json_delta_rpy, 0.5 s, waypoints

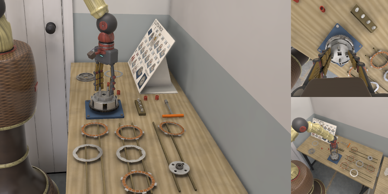R 532 -195 923, -1 -1 -100, 74 -67 -1, 58. Base. Camera 556 -1539 1544, 10 89 -44, 99 -8 6

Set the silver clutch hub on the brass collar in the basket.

{"arm": {"position": {"x": 0.2, "y": 0.2, "z": -5.0}, "rotation": {"roll": 0.0, "pitch": 0.1, "yaw": -0.2}, "grip": 0.39}}
